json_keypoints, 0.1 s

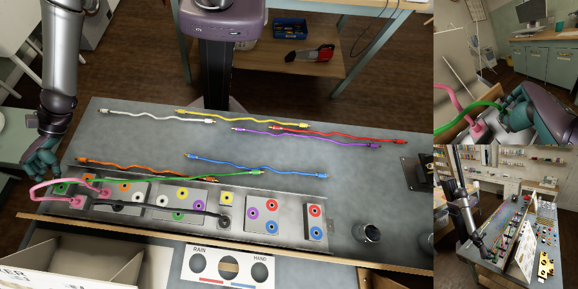R 676 -385 942, 66 35 -66, 46 -89 0, 3, tips 13 34 124, 16 58 125, 7 45 62, -10 43 55, -22 42 50. Base. Camera 754 101 1506, -41 -5 -91, -13 99 1
{"arm": {"points": [596.8, -426.6, 1022.0, 670.9, -374.6, 942.3, 681.5, -394.9, 942.2], "thumb": [13.3, 33.9, 123.6], "index": [15.8, 58.3, 125.1], "middle": [6.8, 45.4, 61.9], "ring": [-10.3, 43.4, 55.2], "little": [-22.3, 41.9, 50.2]}, "base": [0.0, 0.0, 0.000]}

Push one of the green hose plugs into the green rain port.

{"arm": {"points": [596.8, -426.5, 1021.9, 671.5, -375.7, 942.4, 680.8, -393.5, 942.3], "thumb": [20.3, 60.9, 111.6], "index": [20.8, 33.3, 113.0], "middle": [6.8, 45.4, 62.8], "ring": [-10.4, 43.5, 54.8], "little": [-21.8, 41.9, 50.3]}, "base": [0.0, -0.2, 0.000]}
